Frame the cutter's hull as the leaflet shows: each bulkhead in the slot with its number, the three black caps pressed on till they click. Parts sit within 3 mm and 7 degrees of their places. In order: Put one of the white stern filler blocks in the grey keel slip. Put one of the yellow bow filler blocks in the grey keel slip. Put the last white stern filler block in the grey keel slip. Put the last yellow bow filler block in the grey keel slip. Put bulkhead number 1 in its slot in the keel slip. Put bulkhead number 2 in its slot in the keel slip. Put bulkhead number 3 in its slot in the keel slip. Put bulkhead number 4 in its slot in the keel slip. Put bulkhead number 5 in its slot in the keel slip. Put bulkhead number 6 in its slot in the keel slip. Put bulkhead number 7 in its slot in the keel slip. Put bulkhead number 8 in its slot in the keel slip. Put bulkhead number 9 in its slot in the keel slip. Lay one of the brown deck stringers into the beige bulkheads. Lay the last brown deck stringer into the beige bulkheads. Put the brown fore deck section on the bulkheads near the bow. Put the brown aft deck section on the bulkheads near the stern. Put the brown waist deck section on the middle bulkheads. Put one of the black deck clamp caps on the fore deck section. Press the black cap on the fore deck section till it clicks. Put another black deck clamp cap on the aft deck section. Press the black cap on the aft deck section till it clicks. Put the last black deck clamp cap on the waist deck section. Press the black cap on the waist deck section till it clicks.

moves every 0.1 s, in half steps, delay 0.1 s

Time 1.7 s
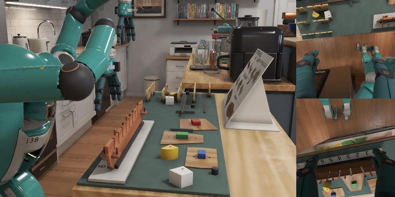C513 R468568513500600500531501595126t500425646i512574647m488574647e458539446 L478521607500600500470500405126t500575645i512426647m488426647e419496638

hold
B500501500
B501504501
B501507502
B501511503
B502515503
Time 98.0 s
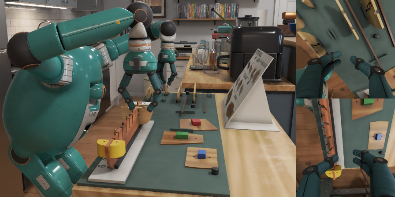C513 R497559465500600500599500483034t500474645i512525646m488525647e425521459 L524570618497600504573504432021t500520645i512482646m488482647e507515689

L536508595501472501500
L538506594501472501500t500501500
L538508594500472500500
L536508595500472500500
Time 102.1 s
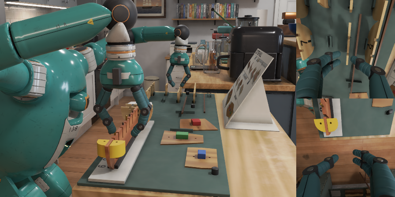C513 R489559416500600500599500484034t500474645i512525646m488525647e417521410 L537574627494600501599506484023t500521645i512480647m488480647e477521666

L503512497
L506524494t500498500i500503500m500503500
L506534494t500496499i500503499m500504499
L504538496t500497500i500503500m500504500
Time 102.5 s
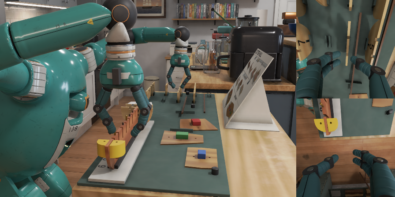C513 R489559416500600500599500484034t500474645i512525646m488525647e417521410 L537577627494600501599506484023t500520645i512480646m488480647e477522666

L503534497t500498499m500502499
L501526499t500493497i500506498m500506498
L500512500t500499500i500501500m500501500
Lt500494499i500505499m500505499
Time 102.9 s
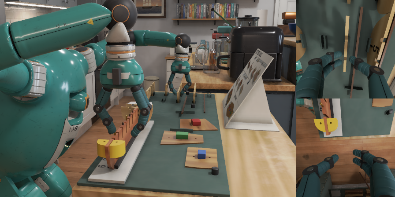C513 R489559416500600500599500484034t500474645i512525646m488525647e417521410 L538584626494600502599506484015t500516644i512484646m488484646e478523666

Lt500502502i500500501m500499501
Lt500498501i500503501m500503501
Lt500498501i500503501m500503501
hold
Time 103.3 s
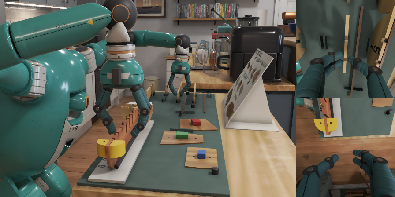C513 R489559416500600500599500484034t500474645i512525646m488525647e417521410 L538584626494600501599506484010t500514645i512487646m488487646e478523666

Lt500496500i500505500m500505500
Lt500496500i500505500m500505500
Lt500501500i500505500m500505500
Lt500496498i500503498m500503498
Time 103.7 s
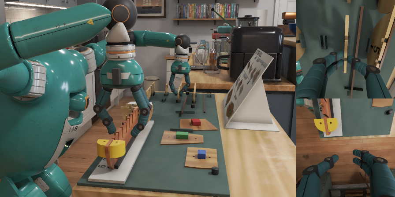C513 R489559416500600500599500484034t500474645i512525646m488525647e417521410 L538584626494600501599506484003t500511646i512490647m488491647e478523666

L500502500t500489495i500507496m500507496
Lt500482491i500511494m500511494
hold
L500492500i500512495m500512495
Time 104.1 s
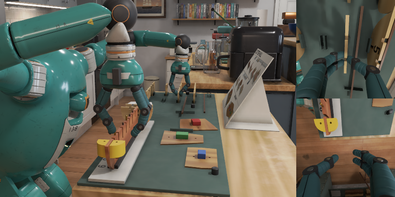C513 R489559416500600500599500484034t500474645i512525646m488525647e417521410 L538584626494600501599506484001t500510645i512491646m488492646e478523666

L500476500t500485493
L493462484500506500500
L481454457500516500500
L469456433501526499500
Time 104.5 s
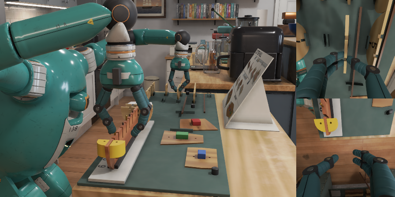C513 R489559416500600500599500484034t500474645i512525646m488525647e417521410 L537579624494600501598506481001t500509645i512491646m488492646e478522666

L462466417501534499500
L458476410500536500500e523484475
L456480409499536501500e526480469
L458478407497536500500
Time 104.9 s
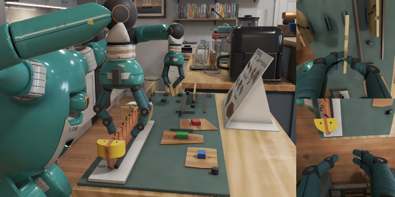C513 R489559416500600500599500484034t500474645i512525646m488525647e417521410 L528571605496600503590505457001t500509645i512491646m488492646e482520662

L458478407499536499500
L456478409500536500500
L458478410499536501500
L459480409499536501500
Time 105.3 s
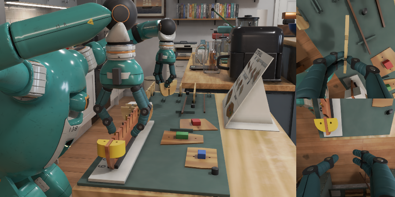C513 R489559416500600500599500484034t500474645i512525646m488525647e417521410 L519567585497600504575505434001t500509645i512491646m488492646e489516653

L459478409500536500500e537478434
L458478407500536500500e532474430
L456478409500536500500
L458478410500536500500
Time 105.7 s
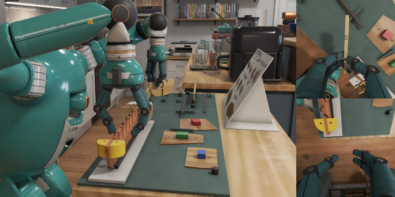C513 R489559416500600500599500484034t500474645i512525646m488525647e417521410 L509562565498600505554505416001t500509645i512491646m488492646e497512638

L459478409500536500500
L458478407499536501500
L456478409499536501500
L459480414500534500500e504480412
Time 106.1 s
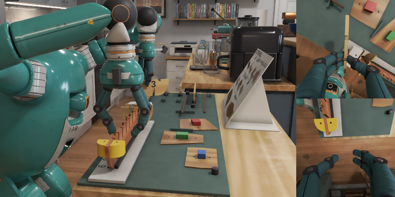C513 R489559416500600500599500484034t500474645i512525646m488525647e417521410 L500557545499600505529505404001t500509645i512491646m488492646e502508619

L463484422500530500500e497480419
L471488439500524500500
L482494461500516500500
L489496474499510499500
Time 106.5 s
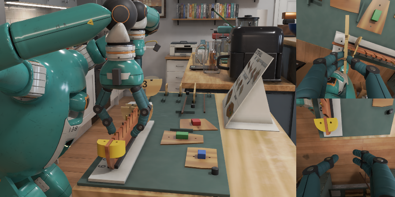C513 R489559416500600500599500484034t500474645i512525646m488525647e417521410 L492554530501600506509506401001t500509645i512491646m488492646e502504601

L491500476497510500500
L488500470499512501500
L484502466500512500500
L484504466500512500500
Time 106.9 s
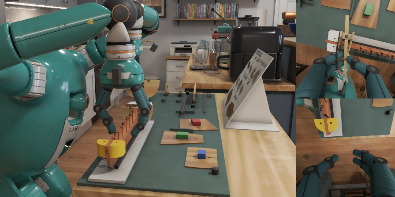C513 R489559416500600500599500484034t500474645i512525646m488525647e417521410 L490554524501600506500506400001t500509645i512491646m488492646e502504595

L484506466500514500500
L485508467500514500500
L485510464500514500500
L486516469500512500500
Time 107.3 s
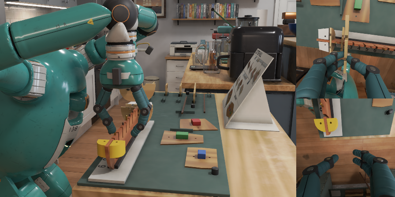C513 R489559416500600500599500484034t500474645i512525646m488525647e417521410 L486555516502600506490506401001t500509645i512491646m488492646e501505587

L489524477500510500500
L495522489
L499512496
hold
